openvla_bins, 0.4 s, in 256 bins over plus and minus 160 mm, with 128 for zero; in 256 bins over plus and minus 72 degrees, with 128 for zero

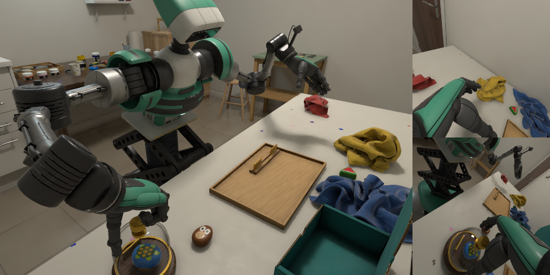R -121 167 460, 0 89 46, 54 -39 75, 86, tips 15 -4 124, 24 97 125, 6 97 125, -10 40 66, -21 40 59. L 383 -180 912, 4 92 -39, -96 -6 -27, 96, tips 15 12 123, 21 -106 124, 4 -106 125, -13 -107 122, -28 -104 102. Base. Camera 469, 0 -89 -46

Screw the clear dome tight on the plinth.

128 133 131 128 128 128 170 128 133 128 128 123 128 128 124 128 128 128 128 128 128 128 128 128 128 128 128 128 255 128 128 128 128 128 128 128 128 128 128 128 128 128 128 128 128 128 128
